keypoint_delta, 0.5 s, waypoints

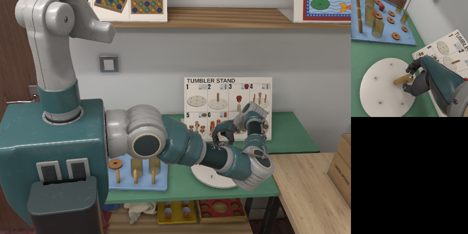R 222 841 1037, 1 100 -2, -72 2 70, 33, tips 15 23 124, 23 71 126, 6 71 125, -10 40 66, -22 39 60. Base. Camera 1867, 2 56 83, 100 -4 0

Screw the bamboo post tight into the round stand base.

R502500503516501547479498453t500500500i500501500m500500500r500500500l500500500
